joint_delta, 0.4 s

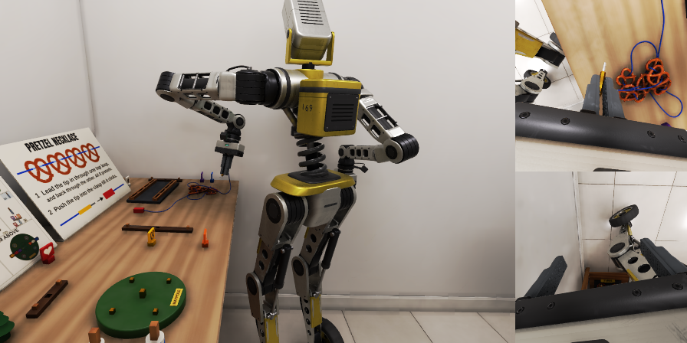R joints -57 0 19 135 15 -80 94, 80 -303 763, 0 -2 -100, -96 30 0, 110. L joints 91 35 -120 124 82 -83 25, 282 186 890, -15 31 -94, 90 43 0, 7. Torso joints 465. Base. Camera -709 678 1208, 80 -53 -27, -54 -84 4

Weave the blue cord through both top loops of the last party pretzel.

R500500500498500501500500 L400521443448410560554493 T501 B500500500
